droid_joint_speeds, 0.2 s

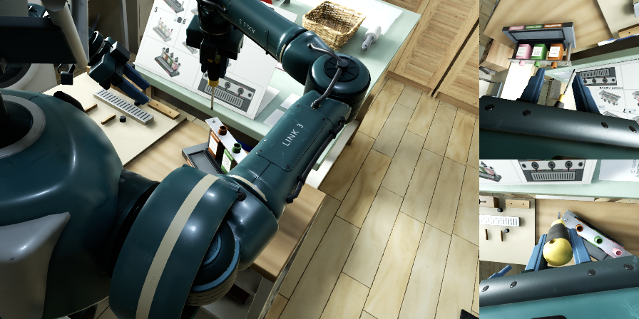R joints 106 17 -94 81 -89 83 58, 552 -29 1076, 31 5 -95, 12 -99 -1, 33. L joints 91 59 -91 122 87 -44 4, 453 96 1020, 35 -62 -70, 87 50 0, 45. Torso joints 389. Base. Camera -165 -300 1536, 71 16 -69, 37 -91 16

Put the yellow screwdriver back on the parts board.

[-0.17, 0.40, 0.05, 0.53, -0.11, -0.61, -1.17, 1.00, 0.00, 0.00, 0.00, 0.00, 0.00, 0.00, 0.00, 0.59, 0.000, 0.000, 0.000, 0.00]
